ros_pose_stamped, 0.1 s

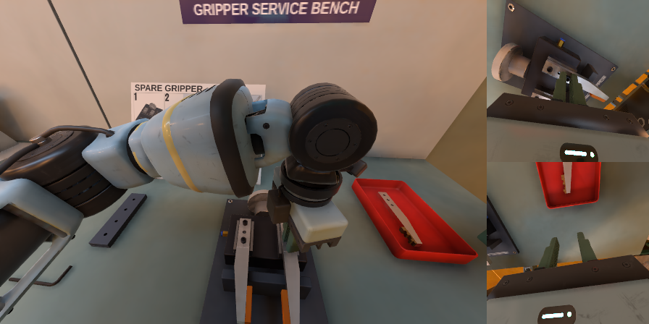R 355 -358 154, -1 -1 -100, 1 -100 1, 36. L 388 -81 93, 0 -1 -100, -98 -18 0, 8. Base. Head 0 35. Camera 227 0 369, 82 0 -57, 0 -100 0
right_pose: {position: {x: 0.3552, y: -0.3579, z: 0.1538}, orientation: {x: 1.000, y: 0.003, z: -0.004, w: 0.004}}
right_gripper: {position: 0.0360}
left_pose: {position: {x: 0.3884, y: -0.0808, z: 0.0925}, orientation: {x: 0.769, y: -0.640, z: 0.003, w: 0.002}}
left_gripper: {position: 0.0084}
base: {forward: 0.0000, left: 0.0000, turn_left: 0.000}
head: {pan: 0.002, tilt: 0.612}

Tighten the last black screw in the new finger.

right_pose: {position: {x: 0.3548, y: -0.3577, z: 0.1540}, orientation: {x: 1.000, y: 0.003, z: -0.004, w: 0.004}}
left_pose: {position: {x: 0.3875, y: -0.0798, z: 0.0925}, orientation: {x: 0.862, y: -0.506, z: 0.004, w: 0.001}}
left_gripper: {position: 0.0234}
base: {forward: 0.0000, left: 0.0002, turn_left: 0.000}
